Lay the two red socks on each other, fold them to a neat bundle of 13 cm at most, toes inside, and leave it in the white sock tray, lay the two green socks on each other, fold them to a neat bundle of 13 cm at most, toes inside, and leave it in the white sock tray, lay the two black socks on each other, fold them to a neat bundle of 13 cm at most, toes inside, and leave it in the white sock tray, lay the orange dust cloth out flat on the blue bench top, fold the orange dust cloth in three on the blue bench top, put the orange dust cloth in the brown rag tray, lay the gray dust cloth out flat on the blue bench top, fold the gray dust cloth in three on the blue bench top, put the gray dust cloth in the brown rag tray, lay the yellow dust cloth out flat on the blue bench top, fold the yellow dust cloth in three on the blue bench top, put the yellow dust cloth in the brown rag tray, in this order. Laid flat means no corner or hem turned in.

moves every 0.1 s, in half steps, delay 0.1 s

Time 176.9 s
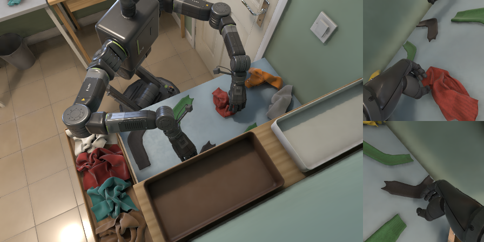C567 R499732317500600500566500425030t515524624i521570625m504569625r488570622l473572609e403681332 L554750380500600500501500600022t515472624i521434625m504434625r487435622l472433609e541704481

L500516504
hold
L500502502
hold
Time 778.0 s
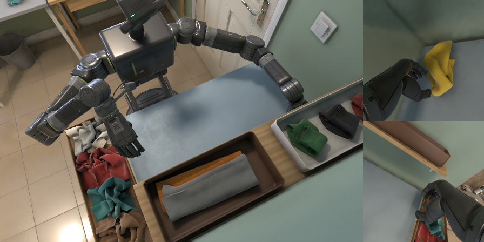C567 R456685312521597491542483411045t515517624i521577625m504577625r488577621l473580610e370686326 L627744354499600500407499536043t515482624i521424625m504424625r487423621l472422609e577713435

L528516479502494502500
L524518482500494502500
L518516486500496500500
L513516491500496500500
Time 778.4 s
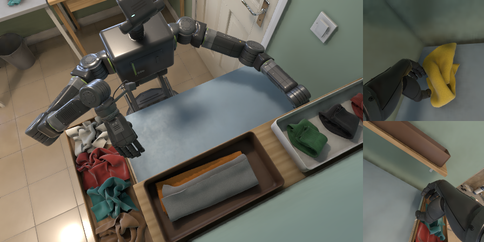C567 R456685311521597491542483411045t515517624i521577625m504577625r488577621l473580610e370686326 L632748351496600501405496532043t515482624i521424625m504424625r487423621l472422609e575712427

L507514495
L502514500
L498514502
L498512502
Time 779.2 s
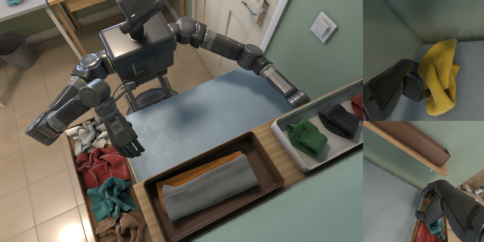C567 R456685312521597491542483411045t515517624i521577625m504577625r488577621l473580610e370686326 L634754349496600501405496531043t515482624i521424625m504424625r487423621l472422609e574714426

L498506502
L498504502
hold
Lt500501500
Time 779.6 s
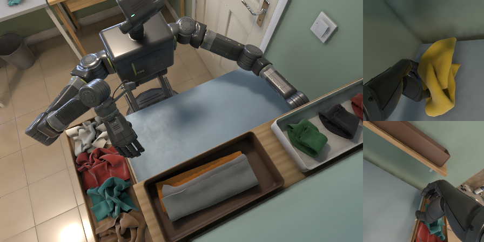C567 R456685312522597491542483411045t515517624i521577625m504577625r488577621l473580610e370686326 L634755349496600501405496531042t515482624i521424625m504424625r487423621l472422609e574715426

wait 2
L496502502t500496500i500505500m500504500r500505500l500506500
L494502503
L494502503m500504500
L493502505t500496500i500504500m500504500r500505500l500505500
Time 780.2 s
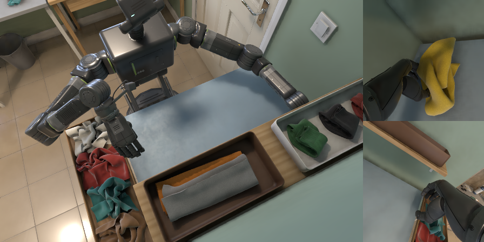C567 R456685312522597491542483411045t515517624i521577625m504577625r488577621l473580610e370686326 L633755349497600501405496531037t515480624i521428625m504427625r487428621l472427609e574715426

L494502503i500504500m500504500l500505500
L492502503t500496500i500504500m500504500r500504500l501505500
L491502505t500496500i500505500m500504500r500504500l501505500
L491502505i500504500m500504500r500504500l500505500
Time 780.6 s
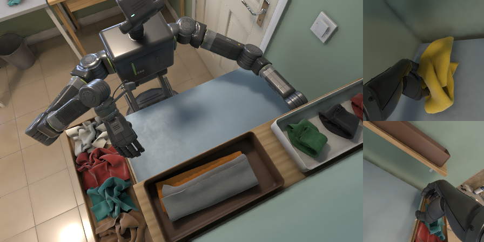C567 R456685312522597491542483411045t515517624i521577625m504577625r488577621l473580610e370686326 L632755350496600501405496531027t514475624i521432625m504433625r488433621l473433609e574716427

L493502505t501497500i500505500m500504500r500504500l500505500
L494502503t500497500i500505500m500504500r500504500l500505500
L494502503t500497500i500505500m500504500r500504500l500505500
L494502503i500505500m500504501r500504500l500505500
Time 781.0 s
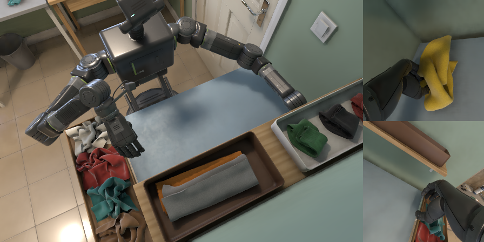C567 R456685312522597491542483411045t515517624i521577625m504577625r488577621l473580610e370686326 L631755350496600501405496531019t515471624i521437625m504437625r488437621l472439609e574716428

L493502505t501497501i500505500m500504501r500505500l500505500
L491502505i500505500m500505500r500505500l500505500
L491502505t500497501i500506500m500506500r500505500l500505500
L492502503t500496501i500506500m500506500r500505500l500505500
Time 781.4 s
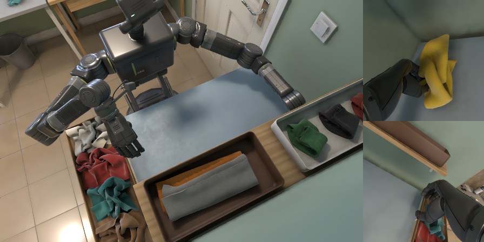C567 R456685312522597491542483411045t515517624i521577625m504577625r488577621l473580610e370686326 L630755351497600501405496531009t515467624i521443626m504442626r487443621l472445609e574716429

Lt500496500i500506500m500506500r500505500l501505500
Lt500495500i500508499m500506500r500505500
Lt500493499i500509497m500506499r500505500
Lt501493498m500503498r500505500l500501500
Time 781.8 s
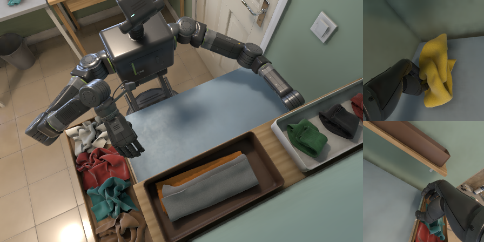C567 R456685312522597491542483411045t515517624i521577625m504577625r488577621l473580610e370686326 L630755351497600501405496531002t515465625i522447626m504448627r487450622l473451609e575716429

Lt502481493i498513495m500506496
Lt503471487i497519492m501509495
Lt504467485i497521491m501510495
hold
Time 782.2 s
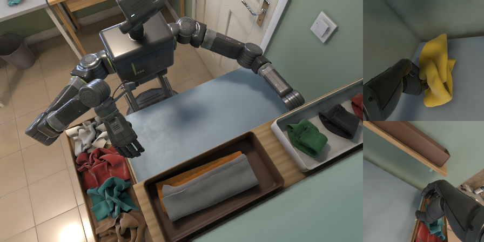C567 R456685312522597491542483411045t515517624i521577625m504577625r488577621l473580610e370686326 L630755351496600501405496531000t515463625i521448626m504449626r487453622l472451609e575716429

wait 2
L498500504
L497496506
L497490508500500498500
L497484508
L497478508498500496500
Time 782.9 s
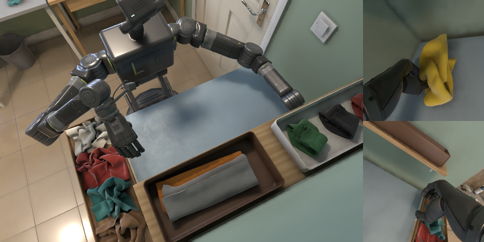C567 R456685311521597491542483411045t515517624i521577625m504577625r488577621l473580610e370686326 L629754351497600501405497531000t515463625i521448626m504449626r487453622l472451609e575716431

L497478508e505488511
L497480508
L497482506500500498500
L498486504
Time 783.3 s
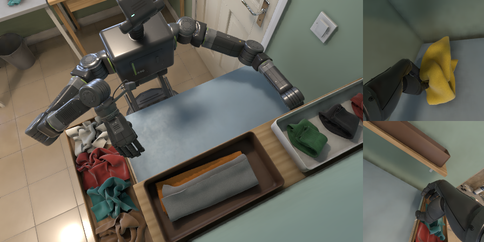C567 R456685312522597491542483411045t515517624i521577625m504577625r488577621l473580610e370686326 L629751352498600501405498531000t515463625i521448626m504449626r487453622l472451609e576714432

L498488502498500498500
L498492502
hold
hold
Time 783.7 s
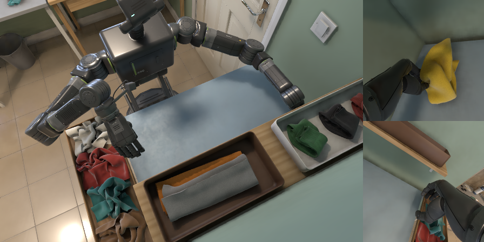C567 R456685312521597491542483411045t515517624i521577625m504577625r488577621l473580610e370686326 L629749353500600500405500531000t515463625i521448626m504449626r487453622l472451609e576714433

hold
L493490505500502498500
L489480511
L484468516500504498500
L482460520500506498500
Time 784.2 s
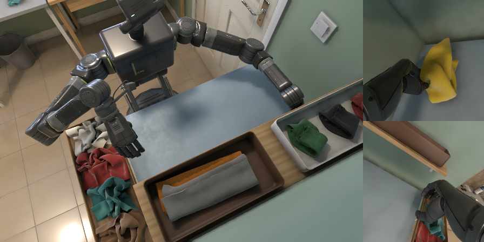C567 R456685311521597491542483411045t515517624i521577625m504577625r488577621l473580610e370686326 L628748354500600500405500532000t515463625i521448626m504449626r487453622l472451609e576714435

L476456522498508498500
L473454523498508498500
L469456523498508498500
L469454523498508496500
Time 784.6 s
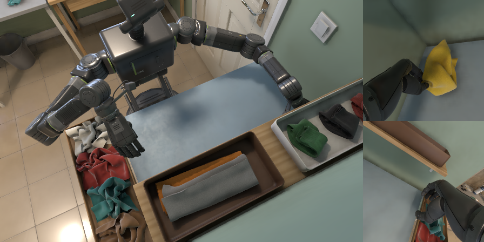C567 R456685312522597491542483411045t515517624i521577625m504577625r488577621l473580610e370686326 L624739358502600499407503537000t515462625i521448626m504449626r487453622l472451609e578712442

L465452522498508496500
L463450524500510498500
L461450524498510498500
L459450526498512498500
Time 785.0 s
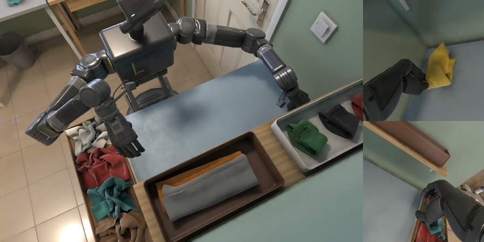C567 R456685312521597491542483411045t515517624i521577625m504577625r488577621l473580610e370686326 L617730363505600498410505542000t515462625i521448626m504449626r487453622l472451609e579709449

L453448525496512498500
L449446527496514496500
L445446526496514496500
L441446526496514498500e501478530
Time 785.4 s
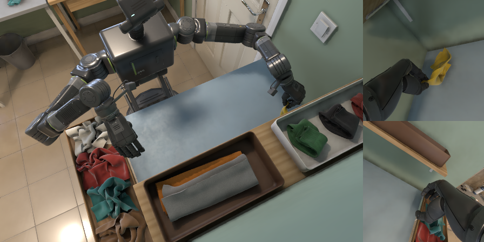C567 R456685312521597491542483411045t515517624i521577625m504577625r488577621l473580610e370686326 L608720367508600495414509550000t515462625i521448626m504450626r487453622l472451609e580706455

L439444526496516500500
L439442526494516497500
L437442523494516497500
L437440521496514498500
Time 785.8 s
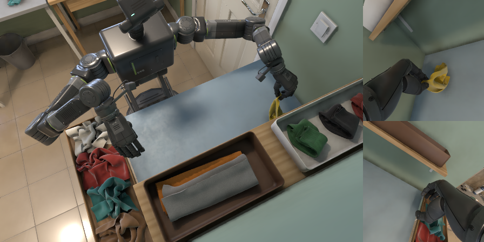C567 R456685312521597491542483411045t515517624i521577625m504577625r488577621l473580610e370686326 L598711372508599491419512557000t515462625i521448626m504450626r487453622l472451609e580703459

L436438519496514500500
L436436517496514500500
L434434515496516500500
L430432515496516500500
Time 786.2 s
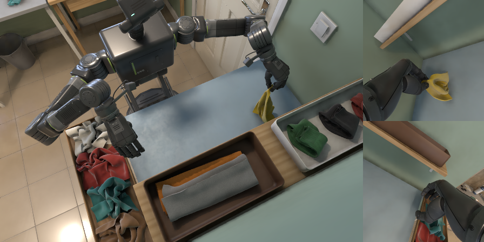C567 R456685312521597491542483411045t515517624i521577625m504577625r488577621l473580610e370686326 L584698376509599487426515565000t515462625i521448626m504450626r487453622l472451609e580699459

L428430512496516500500e501468472
L428428512496514500500e500452482
L428428510496514500500e497440488
L428430510496514500500e495434491
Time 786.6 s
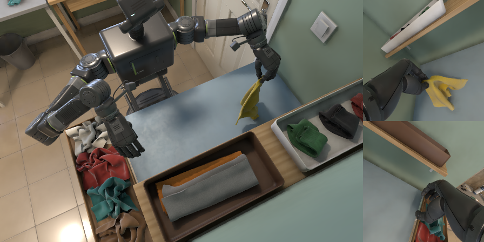C567 R456685311521597491542483411045t515517624i521577625m504577625r488577621l473580610e370686326 L572686377508598483432518571000t515462625i521448626m504450626r487453622l472451609e580694455

Re500500500 L430434511496514500500e491438491
L434438511496512500500e490442495
L437440509496512500500e487440493
L437442507496512500500e485440494
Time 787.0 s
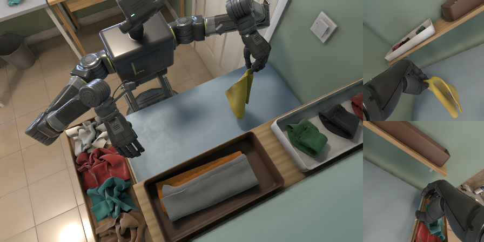C567 R456685312521597491542483411045t515517624i521577625m504577625r488577621l473580610e370686326 L559673379507598480439520577000t515462625i521448626m504450625r487453622l472451609e578682454

L437444507496512500500e482440498
L439444508496510500500e482442502
L441446508496510500500e478440502
L443450508498510500500e478448496
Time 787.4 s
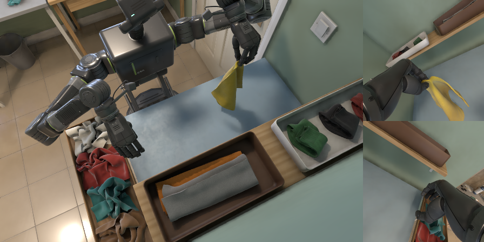C567 R456685311522597491542483411045t515517624i521577625m504577625r488577621l473580610e370686326 L545661380506597477446523581000t516462625i521448626m504450625r487453622l472451609e574667453

L443450506498510500500e479454486
L445452504496510500500
L449456503496508500500
L455464503498506500500
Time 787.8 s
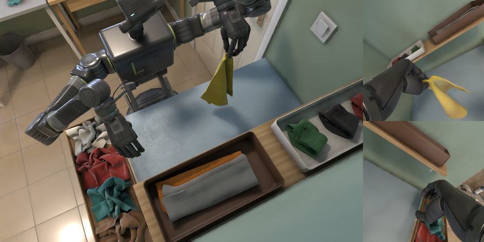C567 R456685311522597491542483411045t515517624i521577625m504577625r488577621l473580610e370686326 L534651381505597475451524584000t516462625i521448626m504450625r487453622l472451609e570658450

L465470504498506500500
L475478503
L486486502
hold
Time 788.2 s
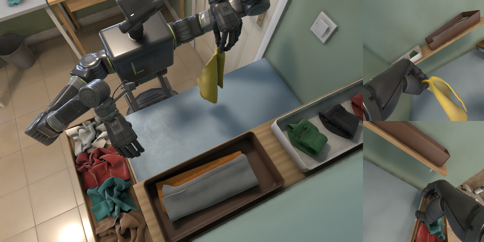C567 R456685311522597491542483411045t515517624i521577625m504577625r488577621l473580610e370686326 L528646381504596474454525585000t516462625i521448626m504450625r487453622l472451609e567654447

hold
hold
hold
hold
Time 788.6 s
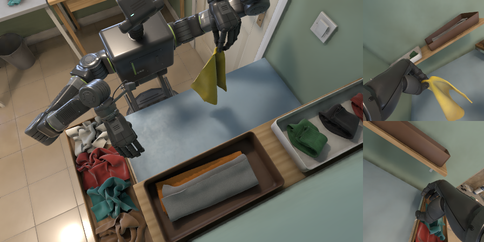C567 R456685311522597491542483411045t515517624i521577625m504577625r488577621l473580610e370686326 L528646381504596474454525585000t516462625i521448626m504450625r487453622l472451609e567654447

L500500504
hold
hold
L500498502
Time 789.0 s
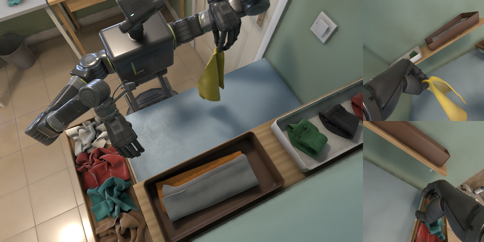C567 R456685311522597491542483411045t515517624i521577625m504577625r488577621l473580610e370686326 L528646381504596474454525585000t516462625i521448626m504450625r487453622l472451609e567655447

hold
hold
hold
hold
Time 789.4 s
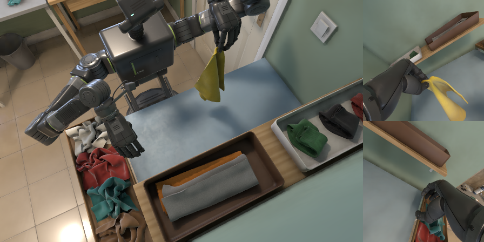C567 R456685311522597491542483411045t515517624i521577625m504577625r488577621l473580610e370686326 L528646381504596474454525585000t516462625i521448626m504450625r487453622l472451609e568655447

L500498500
L500498498 B498500500
L501498494 B496501500
L501498494 B495501500
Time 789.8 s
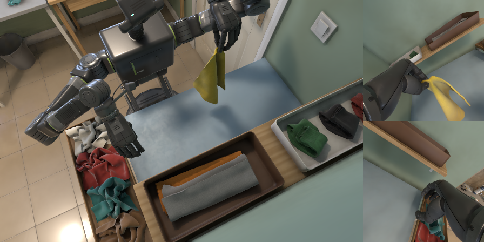C567 R456685312522597491542483411045t515517624i521577625m504577625r488577621l473580610e370686327 L528646381504596474454525585000t516462625i521448626m504450625r487453622l472451609e567655447

L503496494 B495501500
L503498488 B494501500
L504498484 B493501500
L504498484 B492501500
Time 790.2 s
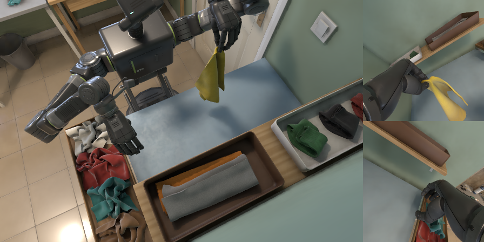C567 R455685314522597491542483411045t515517624i521577625m504577625r488577621l473580610e369686330 L528647381504596474454525585000t516462625i521448626m504450625r487453622l472451609e566655449

L504496484 B491501500
L506498483 B489502499
L506498479 B489502499
L508498479 B488502500
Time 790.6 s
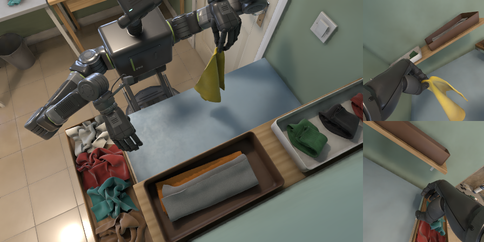C567 R454685318522597491542483411045t515517624i521577625m504577625r488577621l473580610e368686333 L528646381504596474454525585000t516462625i521448626m504450625r487453622l472451609e565655450

L509498475 B487502500
L507500473 B487502500
L507498475 B487502500
L509498471 B485502500
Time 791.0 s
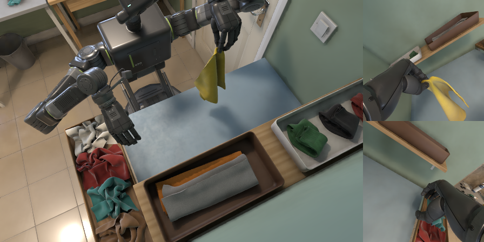C567 R452685323522597491542483411045t515517624i521577625m504577625r488577621l473580610e366686338 L528646381504596474454525585000t516462625i521448626m504450625r487453622l472451609e563655453

L509498471e497498490 B485503500
L509496471e495496489 B484503500
L509498469 B484503499
L510498467 B484502499
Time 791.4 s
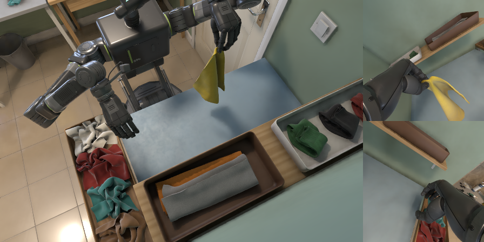C567 R450685330521597491542483411045t515517624i521577625m504577625r488577621l473580610e363686346 L528646381504596474454525585000t516462625i521448626m504450625r487453622l472451609e560655457

L510498467 B484502500
L510498465 B483503500
L510498467 B483503500
L511496469 B483503500
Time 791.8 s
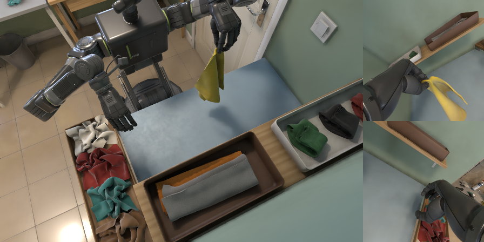C567 R447685337522597491542483411045t515517624i521577625m504577625r488577621l473580610e361686354 L528646380504596474454525585000t516462625i521448626m504450625r487453622l472451609e557655460

L512498467 B483503500
L510498467 B484503499
L512498467 B484502500
L510498467 B484502500
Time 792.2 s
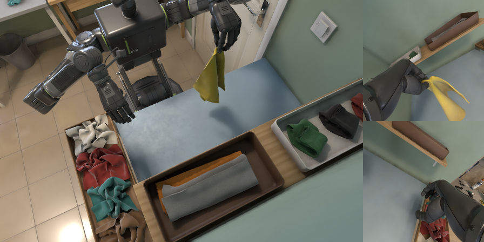C567 R445685344522597491542483411045t515517624i521577625m504577625r488577621l473580610e359686359 L528646381504596474454525585000t516462625i521448626m504450625r487453622l472451609e554655462

L509498469 B484503500
L509498471 B484503499
L511498471 B485502500
L509498473e491496487 B486502500
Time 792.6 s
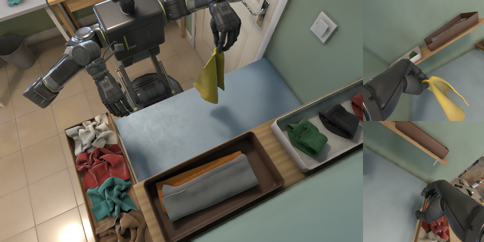C567 R443685351521597491542483411045t515517624i521577625m504577625r488577621l473580610e356686367 L528647381504596474454525585000t516462625i521448626m504450625r487453622l472451609e549655465

L507498471 B486502500
L509498473 B486502499
L509496477 B487502500
L508498479 B488502500
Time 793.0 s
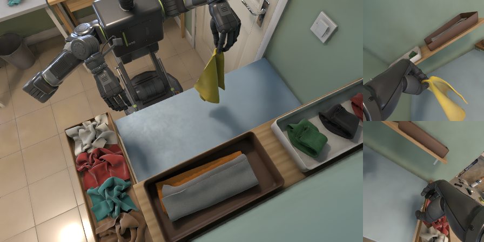C567 R440685357522597491541483411045t515517624i521577625m504577625r488577621l473580610e354686373 L527646380504596474454525585000t516462625i521448626m504450625r487453622l472451609e546654468

L506498479 B489502500
L506498479 B490502500
L506498481 B491502500
L506498485 B492501500
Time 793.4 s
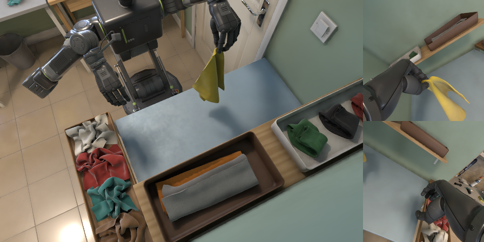C567 R439685361522597491542483411045t515517624i521577625m504577625r488577621l473580610e353686377 L528646380504596474454525585000t516462625i521448626m504450625r487453622l472451609e543655470

L503498488 B493501500
L503498490 B494501500
L503496492 B495501499
L503498492 B495501500
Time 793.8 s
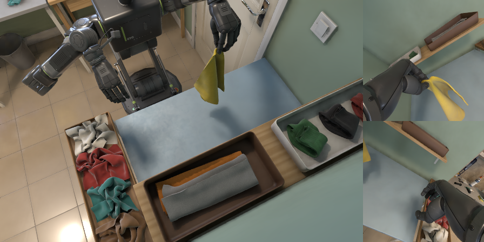C567 R438685364522597491542483411045t515517624i521577625m504577625r488577621l473580610e352686380 L528646380504596474454525585000t516462625i521448626m504450625r487453622l472451609e541654470

L501498494
B498500500
L502498500
L500498500
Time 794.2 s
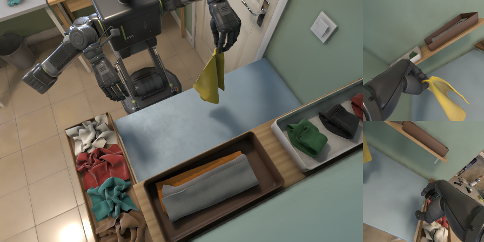C567 R438685366522597491542483411045t515517624i521577625m504577625r488577621l473580610e352686381 L527646380504596474454525585000t516462625i521448626m504450625r487453622l472451609e540654471

hold
hold
hold
hold
